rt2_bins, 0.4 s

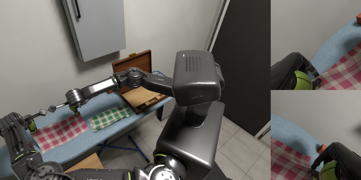R 595 77 972, 0 0 -100, 90 -43 0, 0, tips 16 38 123, 18 51 123, 7 45 63, -10 43 56, -22 42 51. L 686 264 972, 0 1 -100, -90 44 1, 0, tips 16 -40 123, 16 -55 124, 7 -45 63, -10 -42 56, -22 -42 51. Base. Camera 36 372 1626, 38 -64 -67, -87 -50 -1

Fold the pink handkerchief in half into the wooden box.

0 128 127 175 127 129 132 255 128 129 128 128 127 128 128 128 128 128 128 128 128 128 128 126 129 175 127 128 132 255 128 127 128 128 128 128 128 128 128 128 128 128 128 128 128 128 128 128
